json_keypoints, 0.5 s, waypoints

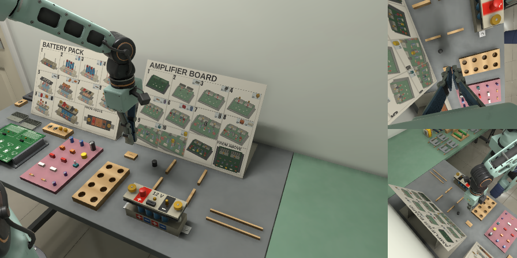R 453 264 129, 1 1 -100, -94 -33 -1, 4. Base. Camera 81 -350 675, 58 55 -59, 70 -72 2
{"arm": {"points": [452.6, 262.8, 249.1, 464.7, 267.7, 129.2, 442.0, 259.7, 129.0]}, "base": [0.0, 0.0, 0.000]}

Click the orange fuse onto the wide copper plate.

{"arm": {"points": [381.7, 107.7, 261.4, 391.7, 110.7, 141.4, 372.1, 103.7, 141.4]}}
